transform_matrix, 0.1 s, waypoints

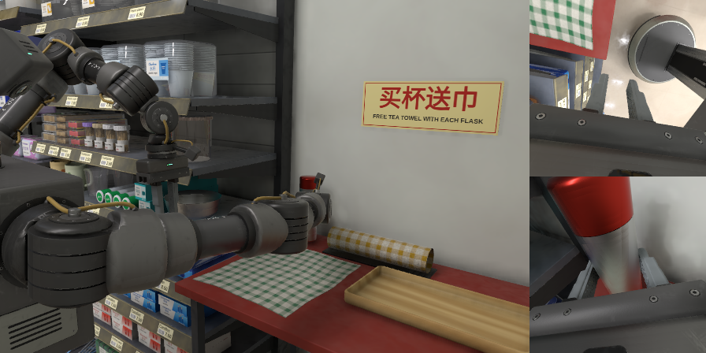R 886 -68 108, 74 62 -27, 64 -77 0, 56. L 399 -12 193, 0 -7 -100, -100 -2 0, 28. Base. Camera -159 -772 466, 75 63 -20, 65 -76 1
right matrix: 0.205 0.643 0.738 0.886 0.176 -0.766 0.618 -0.068 0.963 0.003 -0.270 0.108; gripper: 0.056
left matrix: 0.022 -1.000 0.000 0.399 -0.997 -0.022 -0.068 -0.012 0.068 0.002 -0.998 0.193; gripper: 0.028
base: 0.000 0.000 0.000

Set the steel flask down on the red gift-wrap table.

right matrix: 0.271 0.681 0.681 0.848 0.485 -0.707 0.514 -0.068 0.831 0.191 -0.522 0.174; gripper: 0.044
left matrix: 0.015 -1.000 0.000 0.398 -0.997 -0.015 -0.071 -0.012 0.071 0.001 -0.998 0.193
base: 0.000 0.000 0.001
